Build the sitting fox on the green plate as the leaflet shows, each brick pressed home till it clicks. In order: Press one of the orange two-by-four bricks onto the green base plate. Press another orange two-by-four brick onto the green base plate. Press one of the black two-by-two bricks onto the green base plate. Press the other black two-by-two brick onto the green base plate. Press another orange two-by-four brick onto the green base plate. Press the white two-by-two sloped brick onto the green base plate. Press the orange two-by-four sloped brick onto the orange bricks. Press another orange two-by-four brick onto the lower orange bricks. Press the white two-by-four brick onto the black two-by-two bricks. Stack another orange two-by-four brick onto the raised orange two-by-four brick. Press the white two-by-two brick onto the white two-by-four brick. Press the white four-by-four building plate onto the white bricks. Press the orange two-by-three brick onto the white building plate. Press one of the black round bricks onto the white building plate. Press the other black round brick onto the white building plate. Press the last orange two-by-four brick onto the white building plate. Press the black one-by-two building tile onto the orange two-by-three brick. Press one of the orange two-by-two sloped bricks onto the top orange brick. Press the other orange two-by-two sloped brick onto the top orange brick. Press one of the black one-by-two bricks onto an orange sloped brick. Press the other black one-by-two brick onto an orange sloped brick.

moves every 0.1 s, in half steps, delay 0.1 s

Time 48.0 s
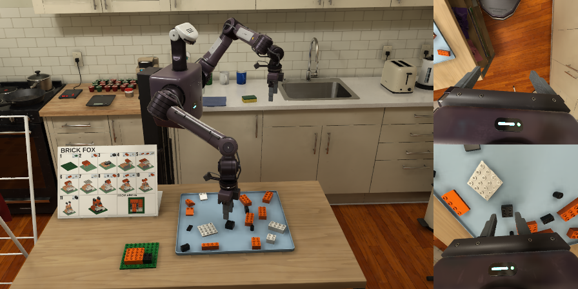C526 R509734567499600500534500594040e449626593 L567661713500600500531500595110e518588774

R498512502
hold
R496498502498500500500
hold
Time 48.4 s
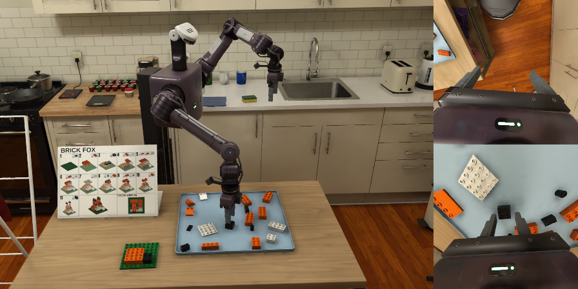C526 R509736568500600500534500594040e449627593 L567661713500600500531500595110e518588774

hold
hold
hold
hold
R498498500
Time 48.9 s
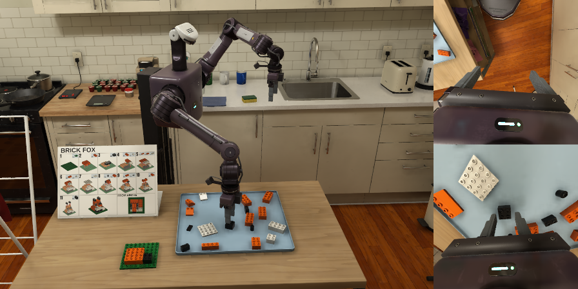C526 R509737567500600499534501594040e450627593 L567661713500600500531500595110e518588774

R498498498
hold
hold
hold
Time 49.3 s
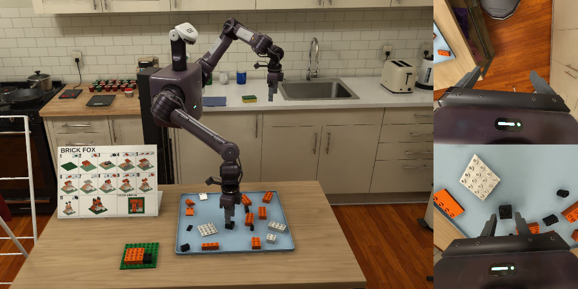C526 R509737567500600499534501594040e450627593 L567661713500600500531500595110e518588774

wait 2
R498506502
R498514502
R498516502500502500500
R498514502
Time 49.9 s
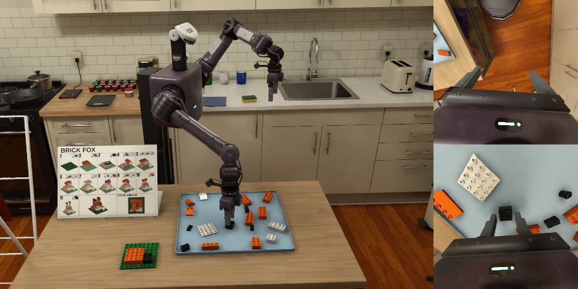C526 R509739567500600499534501594040e450628593 L567661713500600500531500595110e518588774

R498508502
hold
hold
R498496502500500500460
hold
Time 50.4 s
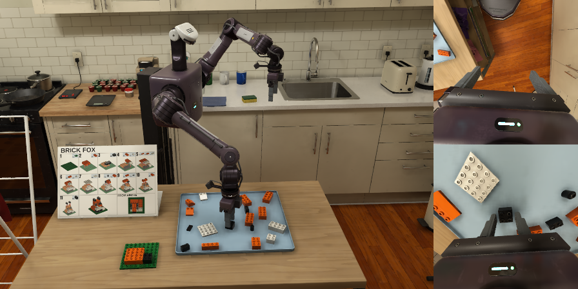C526 R509741567500600500535501594040e451629593 L567661713500600500531500595110e518588774

hold
hold
hold
hold
hold
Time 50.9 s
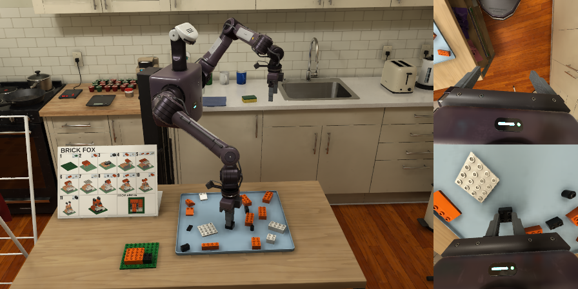C526 R509741567500600500535500594025e451629593 L567661713500600500531500595110e518588774

hold
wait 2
R498484502
R498468502
R494448502500498500500
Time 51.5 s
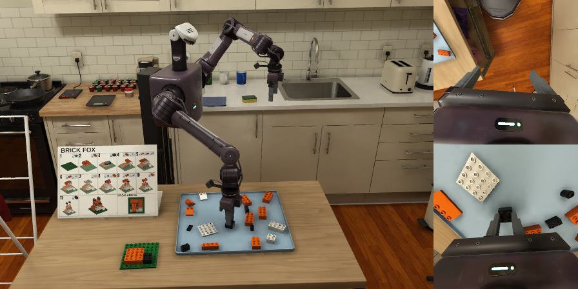C526 R509738566500600500535500594024e450628593 L567661713500600500531500595110e518588774

R484436496500494500500
R458444482500492500500
R430462467500490500500
R412480457500488500500
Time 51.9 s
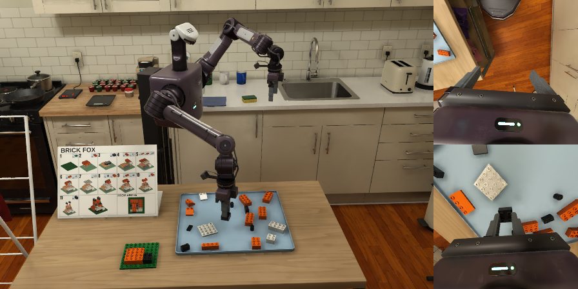C526 R501727562500600500529500596024e439625593 L567661713500600500531500595110e518588774

R404492453500486502500
R400496453498486502500
R402496453498486500500e442510507
R402496455500486500500
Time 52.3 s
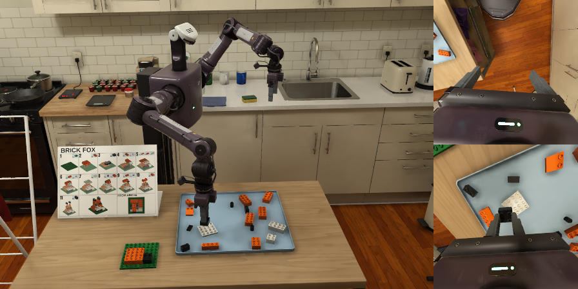C526 R483726553500600500520500598024e427629593 L567661713500600500531500595110e518588774

R400494455498486502500
R400496455498486502500
R400498453500486500500
R402500453500486500500
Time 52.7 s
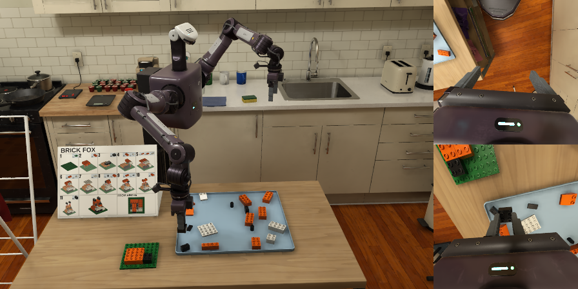C526 R459726541500600500507500600024e418624597 L567661713500600500531500595110e518588774

R406500455498488500500
R414506461498488502500
R426512465500490502500
R446524475500492500500
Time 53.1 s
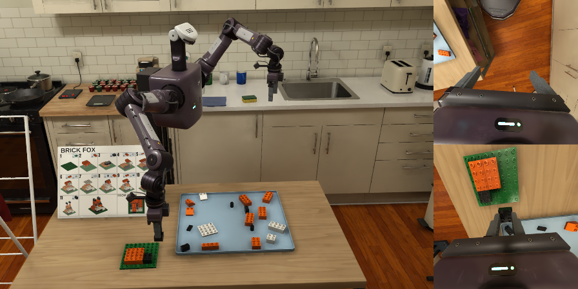C526 R442727532500600500499500600024e417623597 L567661713500600500531500595110e518588774

R464534484498492500500
R480532494
R492524502
R498518504500500500500
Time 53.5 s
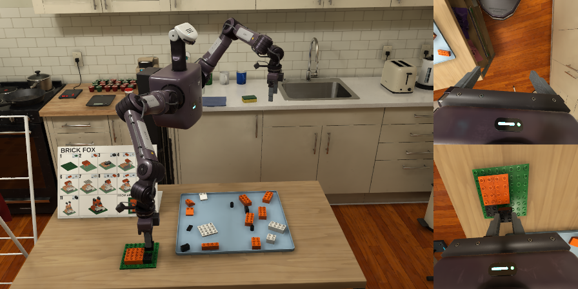C526 R435735528500600499495501600024e417628595 L567661713500600500531500595110e518588774

R500514504
R500508504
hold
hold
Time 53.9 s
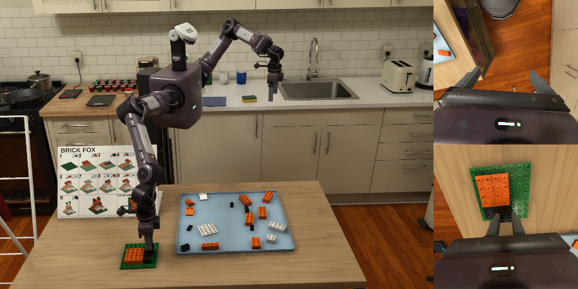C526 R435737528500600500495500600024e417630595 L567661713500600500531500595110e518588774

hold
hold
hold
R498498506
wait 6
R494500500
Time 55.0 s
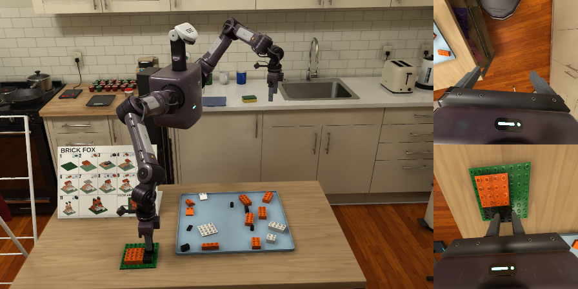C526 R435737529500600500495500600024e417630595 L567661713500600500531500595110e518588774

R490502498
R490502498
R494502498
R496502500
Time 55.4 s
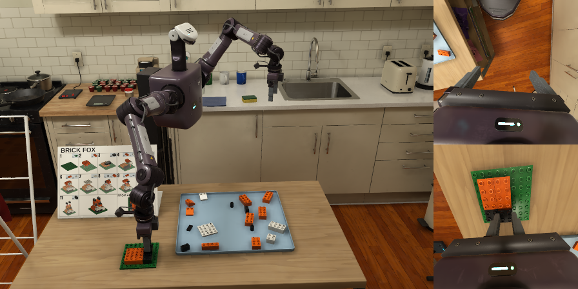C526 R434738528500600500495500600024e418631595 L567661713500600500531500595110e518588774

R498504504
R498504504
R498502504
R498498504
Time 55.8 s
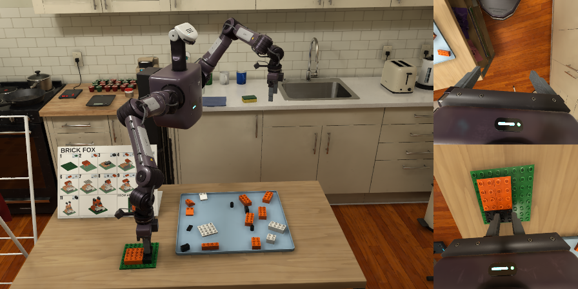C526 R434739527500600500495500600024e418632594 L567661713500600500531500595110e518588774

R498494504500500500510
R498494504500500500508
hold
hold
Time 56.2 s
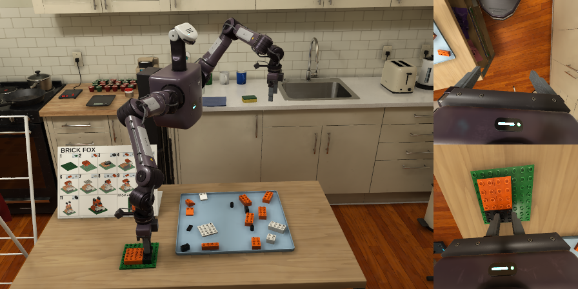C526 R434739527500600500495500600031e418632594 L567661713500600500531500595110e518588774

hold
hold
R498496504
R498492504
R498488504
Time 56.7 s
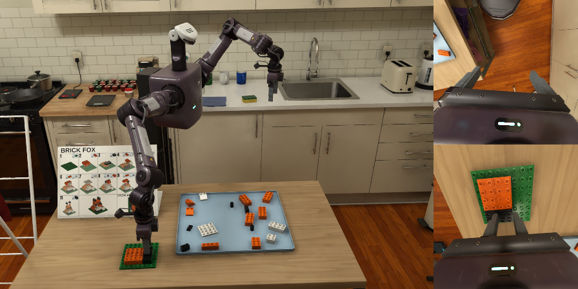C526 R434739527499600500495500600032e418632594 L567661713500600500531500595110e518588774

R498488504
R498490506
R498492506
hold
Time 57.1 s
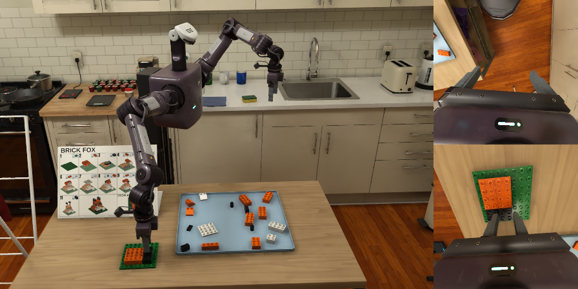C526 R434737527499600500495500600032e418630595 L567661713500600500531500595110e518588774

hold
R498498502500500500481
hold
hold
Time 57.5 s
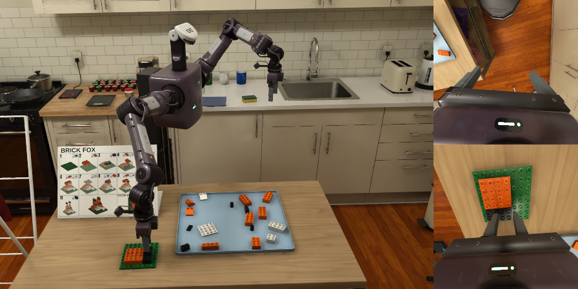C526 R434737527499600500495500600032e418631595 L567661713500600500531500595110e518588774

hold
hold
hold
hold
R500502504
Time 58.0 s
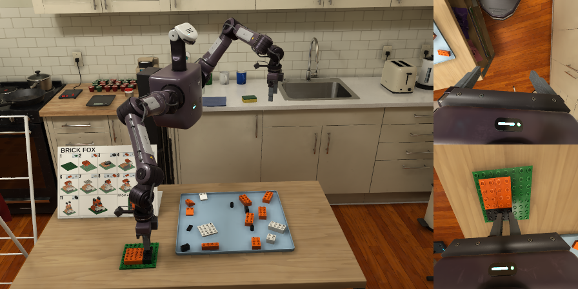C526 R434737527499600500495500600013e418631595 L567661713500600500531500595110e518588774

R500508504
R500510504
R498508504
R498506504
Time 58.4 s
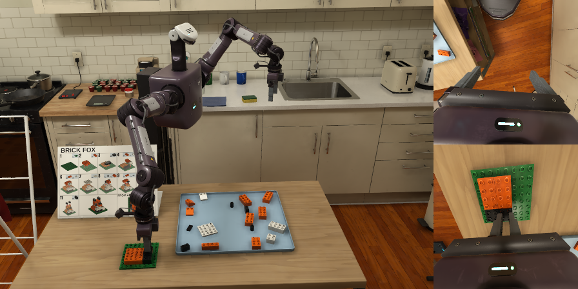C526 R434739527500600500495500600013e418632594 L567661713500600500531500595110e518588774

R498508504
R498510504
R498514504
R498516504
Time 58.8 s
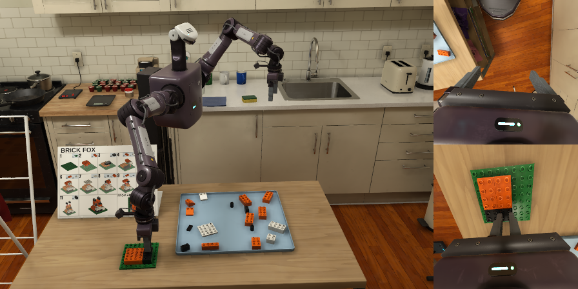C526 R434739527499600500495500600013e418633594 L567661714500600500531500595110e518588774

R498516504
hold
hold
hold
R498502506
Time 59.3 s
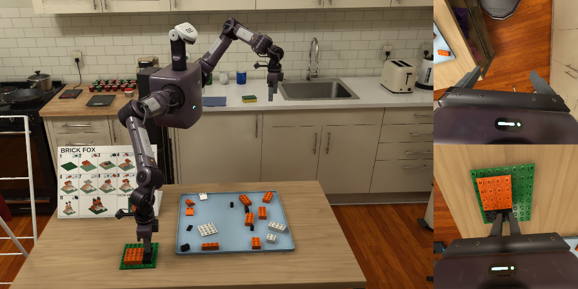C526 R434739527500600500495500600014e419634594 L567661714500600500531500595110e518588774

R498490506
R498478506
R504466510498500500540
R520458526498496500540
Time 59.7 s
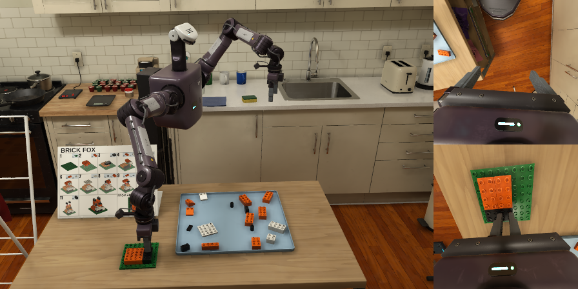C526 R434737527499600500495500600013e417630595 L567661713500600500531500595110e518588774

R538456542500494500540
R557470555500494500540
R571486565500492500540e498474510
R575494569500492500540e502482506
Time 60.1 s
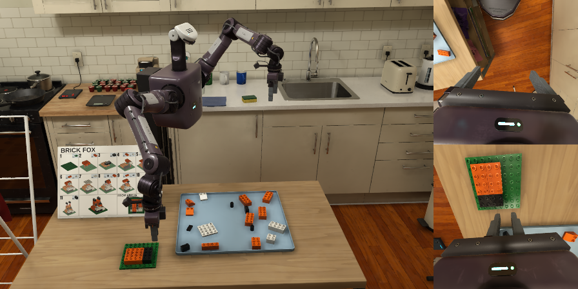C526 R445730537499600499491501600037e416622598 L567661714500600500531500595110e518588774

R575494571500492500500
R577494571500492498500
R577494571500492498500
R575496571502492500500
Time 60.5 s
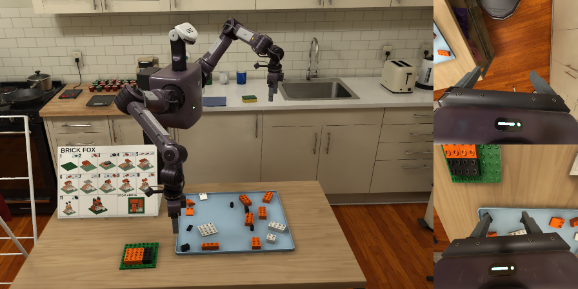C526 R462729552500600499484501599070e416621599 L567661713500600500531500595110e518588774

R575496571502492500500
R577496573500492500500
R575496571500492500500
R573496567500492500500e532538480
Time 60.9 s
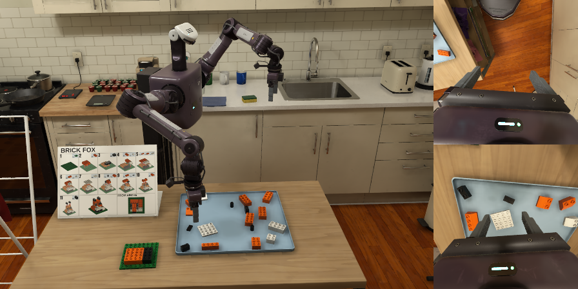C526 R479728567499600499478501598070e419627595 L567661713500600500531500595110e518588774

R569496565500492500500e544520484
R567496563500492500500e552506488
R569494563500492498500e562484495
R571494565500492498500
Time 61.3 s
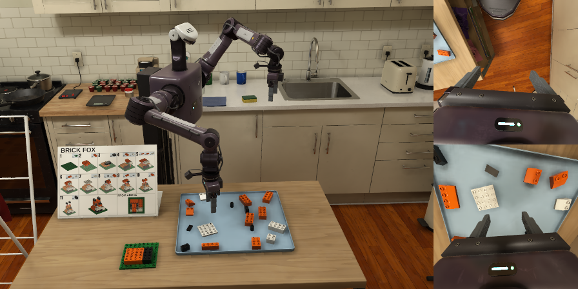C526 R492728579499600499473501596070e426629593 L567661713500600500531500595110e518588774

R575494569502492498500
R577494571502492498500
R577496573500492500500
R573500569500492500500
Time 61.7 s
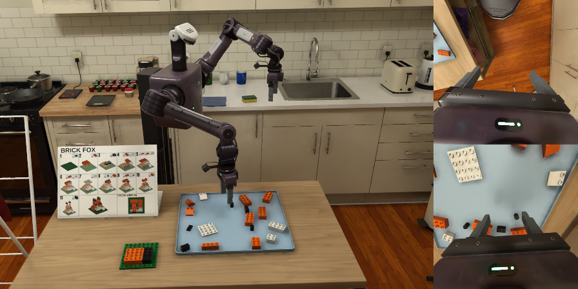C526 R511727595499600499467501594070e448620596 L567661713500600500531500595110e518588774

R567506563502492498500
R557518553502494498500
R542530540500494498500
R524536526
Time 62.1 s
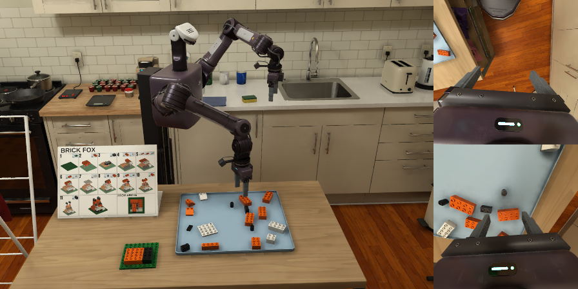C526 R524730606499600500463500593070e461619599 L567661713500600500531500595110e518588774

R510530512
R500520502
hold
hold
